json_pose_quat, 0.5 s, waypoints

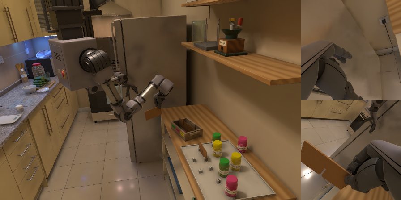R 473 -137 1087, 10 5 -99, 11 99 6, 0, tips 15 42 123, 21 54 125, 5 53 125, -12 43 56, -28 40 50. L 592 425 1005, 0 0 -100, -100 0 0, 96, tips 15 12 123, 26 -105 124, 5 -106 125, -16 -106 122, -40 -102 103. Base. Camera -356 -1192 1699, 54 75 -38, 79 -60 -6
{"right": {"position": [0.473, -0.137, 1.087], "rotation": [0.051, 0.056, 0.997, 0.028], "gripper": 0.000, "thumb": [0.015, 0.042, 0.123], "index": [0.021, 0.054, 0.125], "middle": [0.005, 0.053, 0.125], "ring": [-0.012, 0.043, 0.056], "little": [-0.028, 0.040, 0.050]}, "left": {"position": [0.592, 0.425, 1.005], "rotation": [0.000, 0.707, -0.707, 0.000], "gripper": 0.096, "thumb": [0.015, 0.012, 0.123], "index": [0.026, -0.105, 0.124], "middle": [0.005, -0.106, 0.125], "ring": [-0.016, -0.106, 0.122], "little": [-0.040, -0.102, 0.103]}, "base": [0.000, 0.000, 0.000]}

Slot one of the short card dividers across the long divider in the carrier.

{"right": {"rotation": [0.051, 0.057, 0.997, 0.028], "thumb": [0.022, 0.079, 0.101], "index": [0.019, 0.032, 0.114], "middle": [0.005, 0.033, 0.112], "little": [-0.027, 0.040, 0.051]}, "left": {"position": [0.593, 0.425, 1.005]}, "base": [0.050, -0.007, -0.020]}
